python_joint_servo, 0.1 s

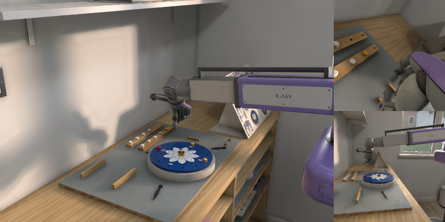R joints 6 82 161 -36 -71 77, 723 -165 97, -1 0 -100, 27 -96 -1, 4, tips 17 31 104, 18 64 104, 7 36 87, -9 31 78, -18 32 70. Torso joints 692. Base. Camera 25 978 650, 52 -79 -34, -83 -55 1
arm.servo_j([0.100, 1.425, 0.161, -0.631, -1.243, 1.352])
arm.gripper.move(0.004)
arm.move_thumb(0.017, 0.031, 0.104)
arm.move_index(0.018, 0.064, 0.104)
arm.move_middle(0.007, 0.036, 0.087)
arm.move_ring(-0.009, 0.031, 0.078)
arm.move_little(-0.018, 0.032, 0.070)
torso.move(0.692)
base.move(0.000, 0.000, 0.000)

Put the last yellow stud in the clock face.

arm.servo_j([0.163, 1.415, 0.202, -0.590, -1.089, 1.147])
arm.move_thumb(0.018, 0.032, 0.104)
arm.move_index(0.018, 0.063, 0.104)
arm.move_ring(-0.009, 0.031, 0.077)
arm.move_little(-0.018, 0.032, 0.071)
